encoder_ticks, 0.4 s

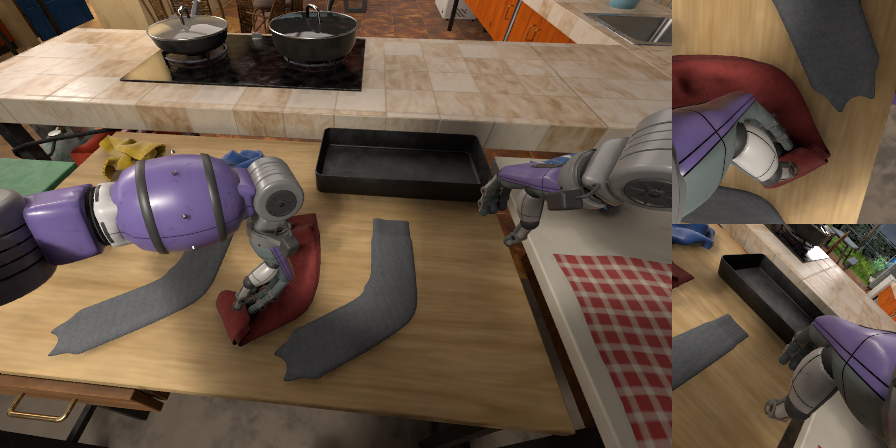R joints 120 76 -102 124 -121 55 -132, 479 -259 952, 0 0 -100, 98 19 0, 50, tips 15 15 124, 21 79 125, 4 80 125, -13 80 122. L joints 95 32 -90 96 75 -98 13, 397 153 835, -50 64 -58, -35 46 81, 16, tips 15 -31 125, 21 -62 125, 4 -63 125, -13 -63 122. Torso joints 425. Base. Head 0 49. Camera 167 0 1304, 66 0 -75, 0 -100 0
3411,2913,887,3464,668,2670,549,50,15,15,124,21,79,125,4,80,125,-13,80,122,3132,2410,1027,3141,2902,933,2199,16,15,-31,125,21,-62,125,4,-63,125,-13,-63,122,425,0,0,2048,2049,2602

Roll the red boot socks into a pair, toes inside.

3411,2912,887,3465,668,2670,549,50,15,14,124,21,79,125,4,80,125,-13,81,122,3134,2423,1042,3168,2893,959,2195,17,15,-32,125,21,-62,125,3,-64,126,-13,-62,122,425,0,0,2048,2050,2602
